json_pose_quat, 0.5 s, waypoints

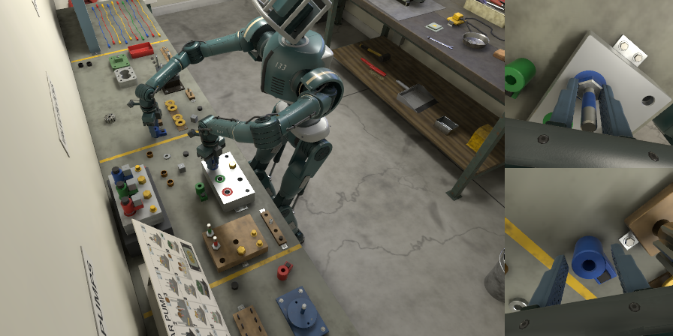R 575 -243 34, 0 0 -100, -47 -88 0, 52. L 428 97 72, 0 0 -100, -92 -39 0, 26. Base. Camera 729 1041 1160, -30 -59 -75, -90 44 1
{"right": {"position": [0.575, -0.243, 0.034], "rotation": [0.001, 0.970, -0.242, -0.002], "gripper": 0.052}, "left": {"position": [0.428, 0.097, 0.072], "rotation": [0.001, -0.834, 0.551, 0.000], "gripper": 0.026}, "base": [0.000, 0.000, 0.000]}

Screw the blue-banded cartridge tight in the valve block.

{"left": {"position": [0.429, 0.096, 0.071], "rotation": [0.001, -0.438, 0.899, 0.000], "gripper": 0.000}}
